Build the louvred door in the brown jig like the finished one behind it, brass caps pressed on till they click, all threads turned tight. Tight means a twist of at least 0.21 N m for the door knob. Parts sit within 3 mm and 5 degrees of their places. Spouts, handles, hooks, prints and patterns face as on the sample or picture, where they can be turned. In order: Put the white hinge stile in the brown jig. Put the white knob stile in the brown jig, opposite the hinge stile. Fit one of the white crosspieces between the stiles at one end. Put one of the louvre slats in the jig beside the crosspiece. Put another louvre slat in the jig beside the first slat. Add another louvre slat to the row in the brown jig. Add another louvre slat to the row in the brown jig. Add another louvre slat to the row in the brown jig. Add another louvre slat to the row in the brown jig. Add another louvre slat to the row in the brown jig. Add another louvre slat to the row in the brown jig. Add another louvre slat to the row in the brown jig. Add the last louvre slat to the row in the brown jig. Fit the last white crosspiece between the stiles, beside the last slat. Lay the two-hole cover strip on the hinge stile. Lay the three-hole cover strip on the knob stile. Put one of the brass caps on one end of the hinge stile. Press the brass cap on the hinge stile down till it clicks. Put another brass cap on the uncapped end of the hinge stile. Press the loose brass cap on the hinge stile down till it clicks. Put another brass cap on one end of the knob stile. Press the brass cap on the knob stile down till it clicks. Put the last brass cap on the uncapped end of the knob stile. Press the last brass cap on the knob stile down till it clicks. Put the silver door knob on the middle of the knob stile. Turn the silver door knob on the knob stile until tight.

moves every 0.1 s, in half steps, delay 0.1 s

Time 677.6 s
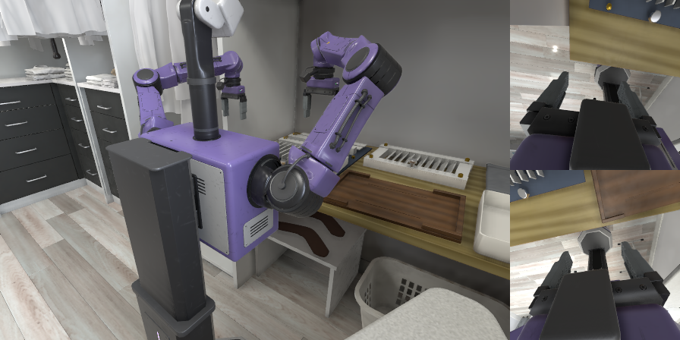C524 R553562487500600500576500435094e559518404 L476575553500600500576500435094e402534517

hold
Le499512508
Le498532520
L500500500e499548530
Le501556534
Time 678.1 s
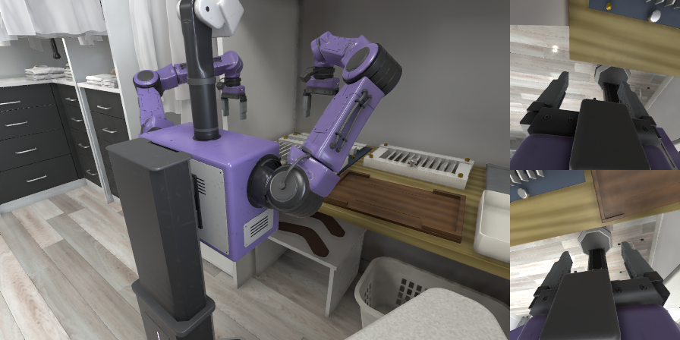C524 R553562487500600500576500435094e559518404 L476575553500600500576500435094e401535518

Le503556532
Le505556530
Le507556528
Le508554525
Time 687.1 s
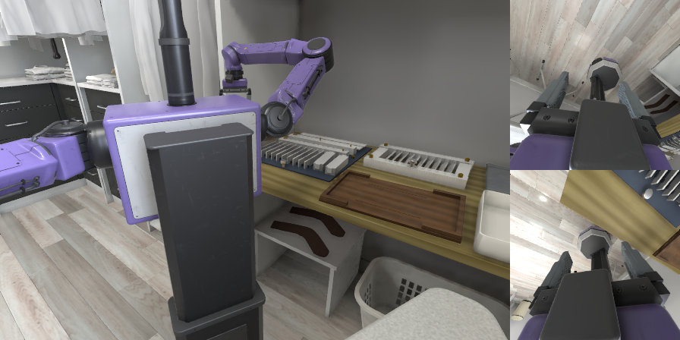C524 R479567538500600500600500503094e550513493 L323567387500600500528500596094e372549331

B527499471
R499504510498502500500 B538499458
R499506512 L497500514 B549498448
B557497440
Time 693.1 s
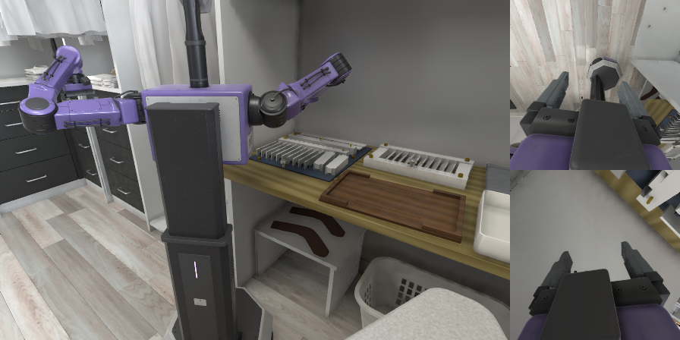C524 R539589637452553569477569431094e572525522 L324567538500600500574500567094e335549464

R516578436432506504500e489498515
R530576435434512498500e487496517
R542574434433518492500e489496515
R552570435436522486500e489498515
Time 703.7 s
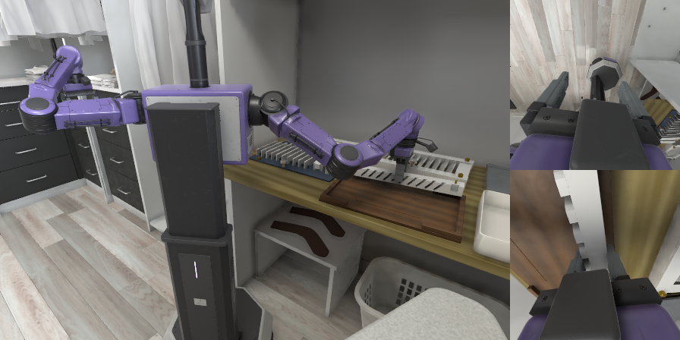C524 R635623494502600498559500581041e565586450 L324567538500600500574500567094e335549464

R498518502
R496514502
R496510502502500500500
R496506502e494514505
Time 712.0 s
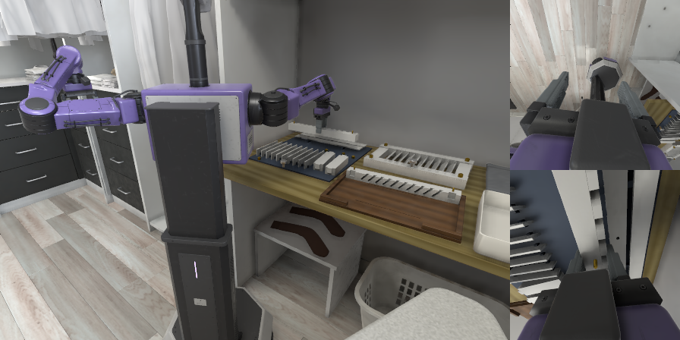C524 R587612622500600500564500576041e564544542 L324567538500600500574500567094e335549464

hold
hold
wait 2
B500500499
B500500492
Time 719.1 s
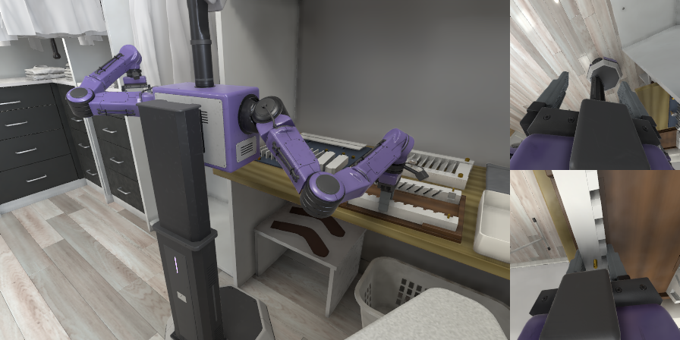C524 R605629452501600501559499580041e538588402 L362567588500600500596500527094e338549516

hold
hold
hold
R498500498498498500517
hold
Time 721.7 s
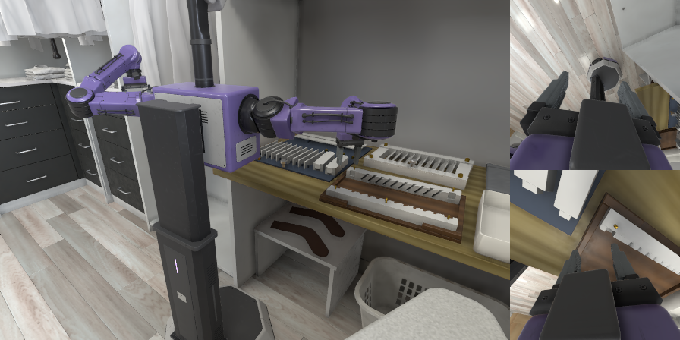C524 R589614515500600499600500503058e577550430 L362567588500600500596500527094e338549516

R464500652502562500500
R465500648504560500500e508450652
R465502644504558500500e495460647
R468506631504554500500e488476634
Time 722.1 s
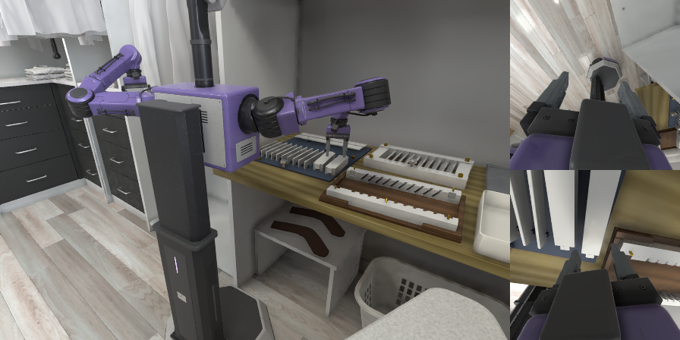C524 R583615538500600499596500471058e582538455 L362567588500600500596500527094e338549516

R472512617502548500500e483486620
R480520590502538500500
R487530557
R497530530
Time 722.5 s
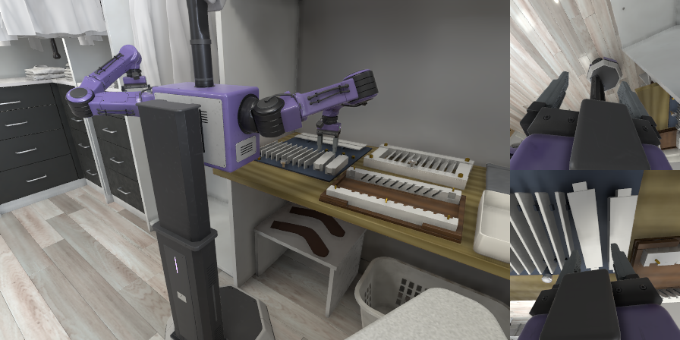C524 R579617555500600499585500448058e579535474 L361567588500600500596500527094e338549516

hold
R502510504502502500500
hold
hold
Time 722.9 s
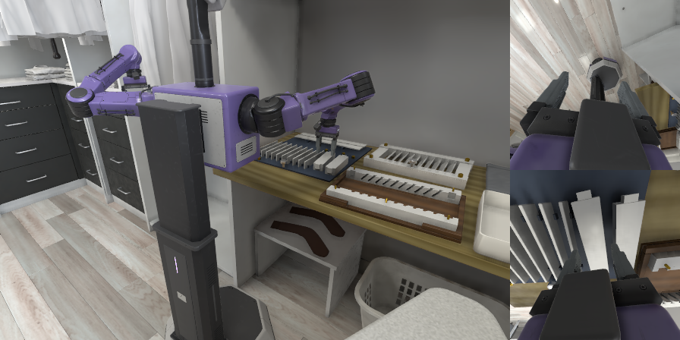C524 R579620557500600500584500445058e579536479 L362567588500600500596500527094e338549516

hold
hold
hold
R500516500
R500534502
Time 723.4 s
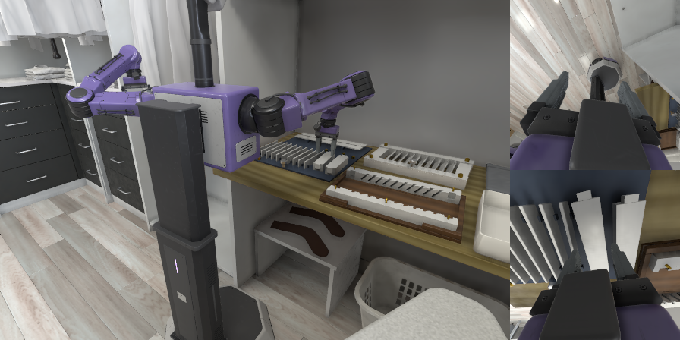C524 R579620557500600500584500445058e579536479 L362567588500600500596500527094e338549516

R500548502500500498500
R500548502
R500536500
hold
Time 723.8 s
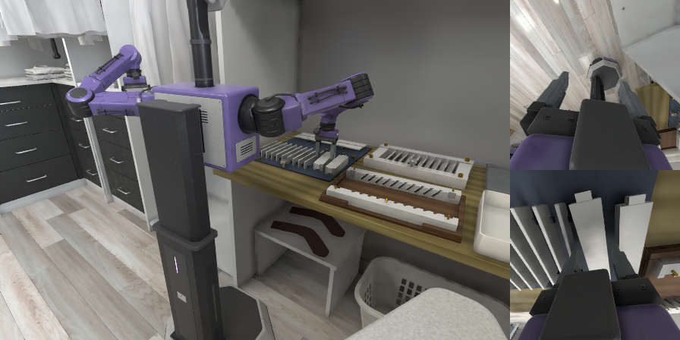C524 R579626558500600500584500445058e579538481 L362567588500600500596500527094e338549516

hold
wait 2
R500500500
hold
hold
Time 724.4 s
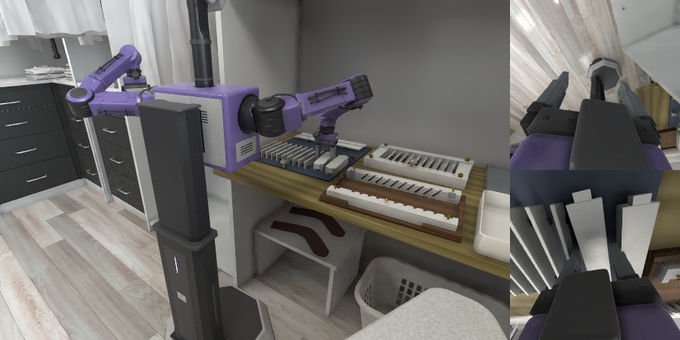C524 R579629558500600500584500445058e579539481 L362567588500600500596500527094e338549516

R500500500500500500460
R500500500500500500460
R500500500500500500460
R500500500500500500490
R500498500500500500490
R500498500500500500490
R500484500e501498494
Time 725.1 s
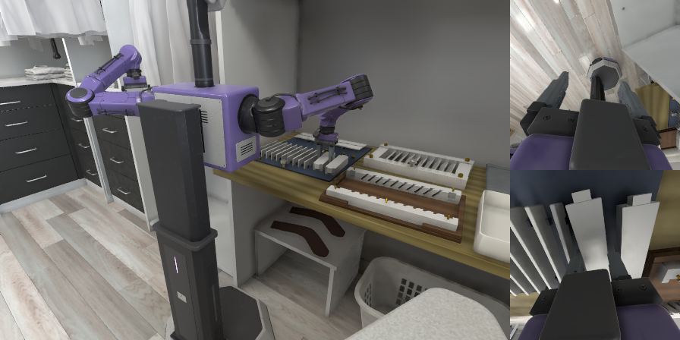C524 R579628558500600500584500445044e579539481 L362567588500600500596500527094e338549516

R500458500e501488488
R501434490e503480472
R503420472
R509424439500502500500
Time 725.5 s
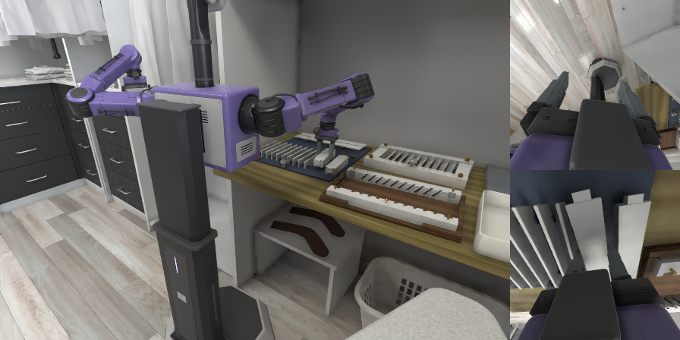C524 R579622557501600500584500445044e579538479 L362567588500600500596500527094e338549516

R511438405502502500500
R515460374502504500500
R517478356502504500500
R516490346502504500500e497546332
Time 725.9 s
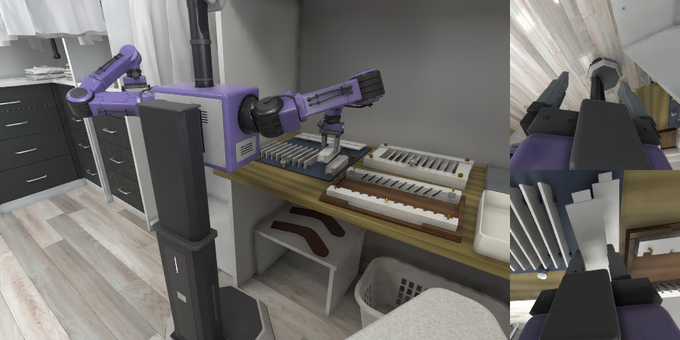C524 R581613543501600502583500444044e581534465 L361567588500600500596500527094e338549516

R516496346e484570327
R515500350500504498500
R513502356500504498500
R510506369500504498500
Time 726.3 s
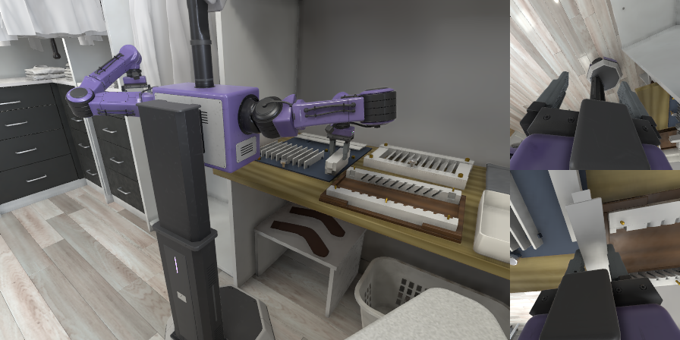C524 R584612520502600503582500442044e579543438 L362567588500600500596500527094e338549516

R510512385e438614387
R508520409500502500500e442590419
R506528437
R503528464
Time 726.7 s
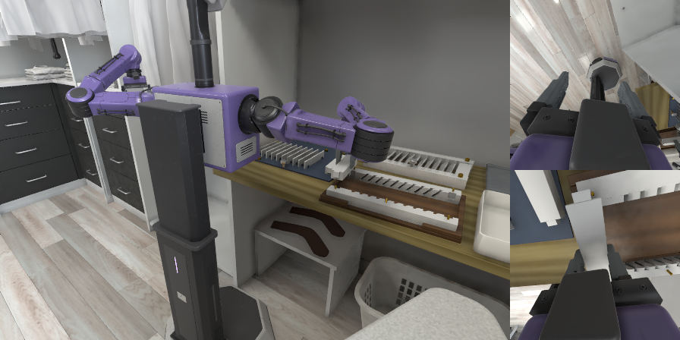C524 R585614502502600504581501441044e570560419 L362566587500600500596500527094e338549516

R502520482
hold
hold
hold
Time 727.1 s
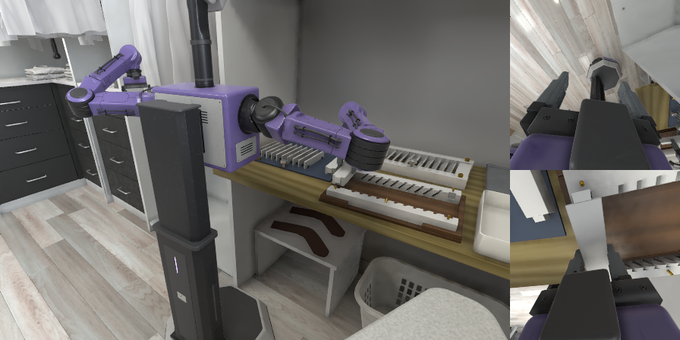C524 R585617499502600504581500441044e567564415 L362567588500600500596500527094e338549516

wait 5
R500502500
R500506502
R500512502500500498500
R500512500
R498510496
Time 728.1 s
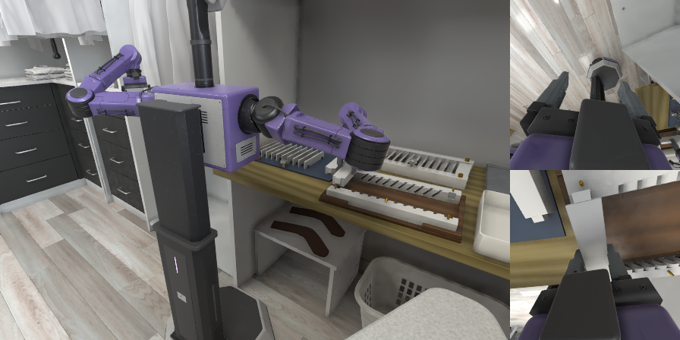C524 R586617499502600504581500441044e567564415 L362567588500600500596500527094e338549516

R498508496498500500500
R498508498498500502500
R500510500496500504500
R500512502494500505500
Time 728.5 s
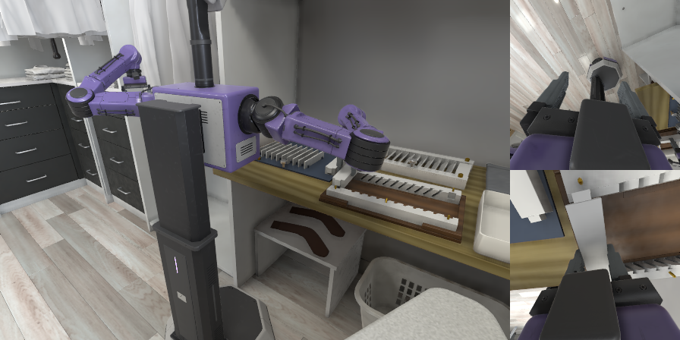C524 R585619499503600503581500441044e567564415 L362567588500600500596500527094e338549516

R502512502
R500516500496500502500
R500516500
R500516500
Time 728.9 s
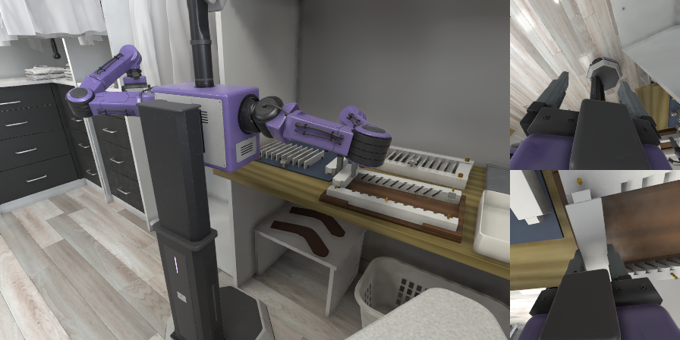C524 R586621499501600501581500441044e568563417 L362567588500600500596500527094e338549516

R500518498
R500520498
R500520498
R500520498
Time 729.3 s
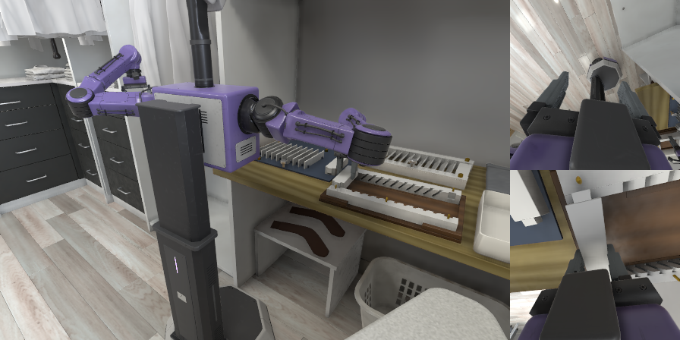C524 R586623499501600500581500441044e569562417 L361567588500600500596500527094e338549516

R500520498
R500522498
R500520498
hold
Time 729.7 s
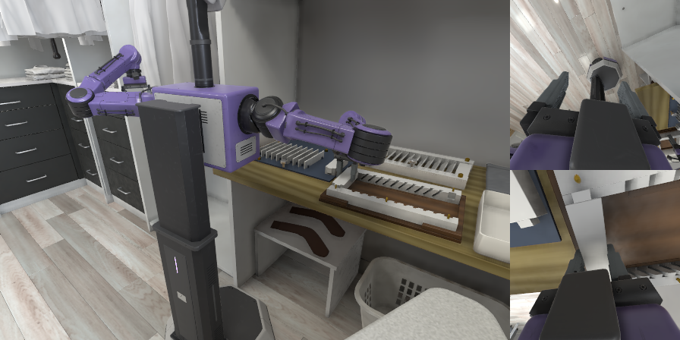C524 R586625499501600500581500441044e569562417 L361567588500600500596500527094e338549516

hold
hold
R500500500500500500500
hold
hold
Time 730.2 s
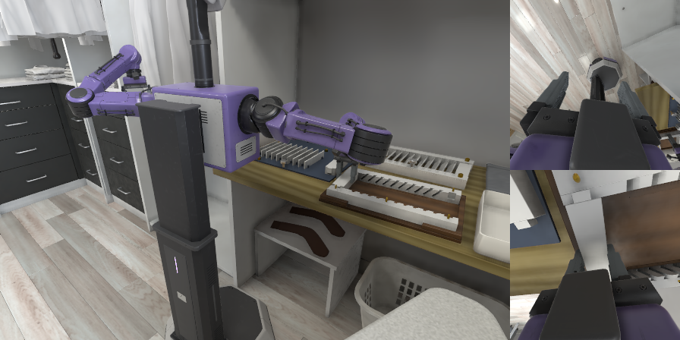C524 R586626499500600500581500441044e569562417 L361567588500600500596500527094e338549516

hold
hold
R500500500500500500511
hold
hold
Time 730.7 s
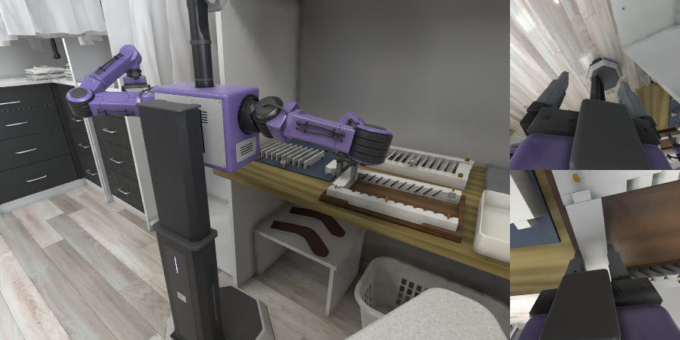C524 R586626499500600500581500441044e569562418 L362567588500600500596500527094e338549516

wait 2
R500502498
R498494498500496500500
R498478496500490500500
R496470496500488500500
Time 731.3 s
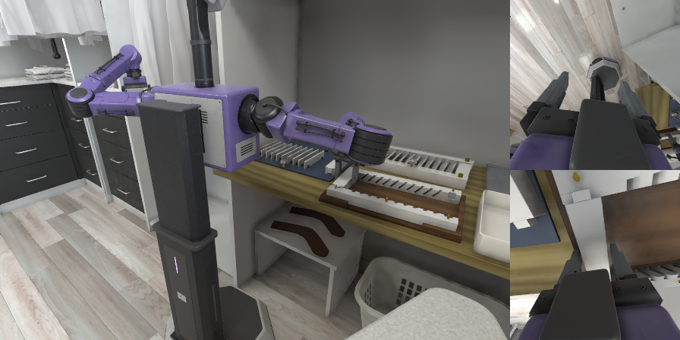C524 R585626499500600500581500441055e569562417 L362567588500600500596500527094e338549516

R498476496500490498500
hold
hold
hold
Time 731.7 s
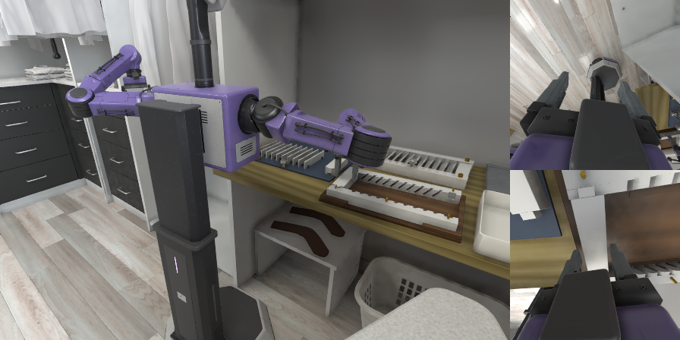C524 R585623499501600500584499446055e568563416 L361567588500600500596500527094e338549516

hold
R498492496500486500539
R493486491502472498500
R491482487502458498500
R488484483502450496500
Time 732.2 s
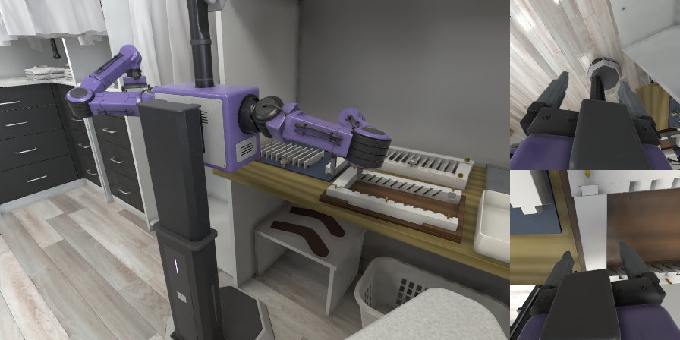C524 R585622498502600501588499453094e568563416 L362567588500600500596500527094e338549516

R488488481499442494500
R486490479499436494500
R484492479499430494500
R484494477501426494500
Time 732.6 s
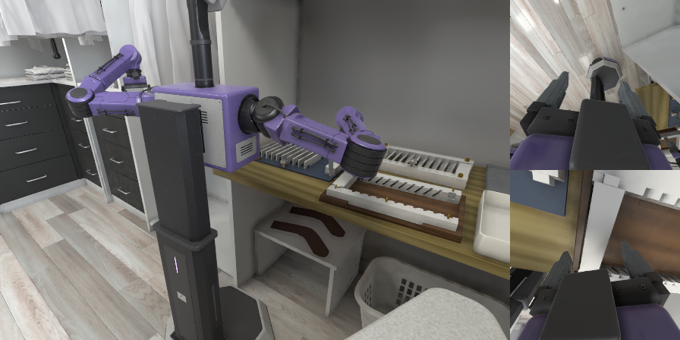C524 R583620495504600502598496482094e564567412 L362567588500600500596500527094e338549516

R484496477501424492500e457544474
R484498475501426492500e453548474
R482498478501428492500e454546478
R482500478499430492500e454542480
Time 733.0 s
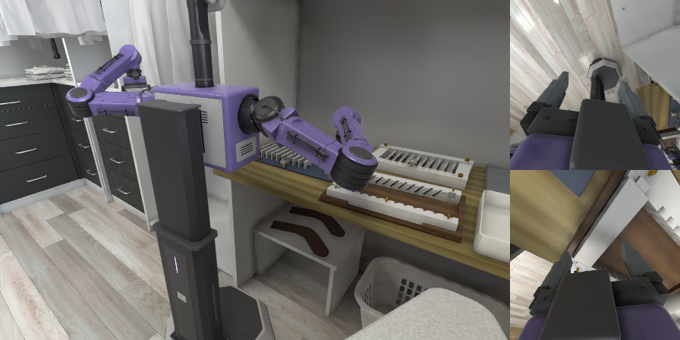C524 R580619491507600505597492522094e558574408 L362567588500600500596500527094e338549516

R484500479499432494500
R486500479499436494500
R486502481501440494500
R486502483501444494500
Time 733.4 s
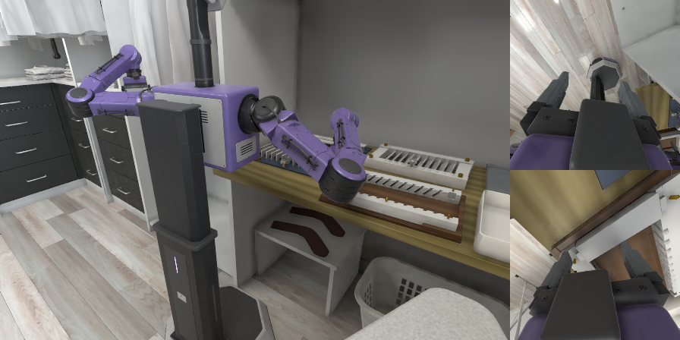C524 R578619488508599508583489555094e551580405 L362567588500600500596500527094e338549516

R489504485502450496500e461532491
R489506487500456496500e467530495
R493512491500466496500
R493514493500476498500
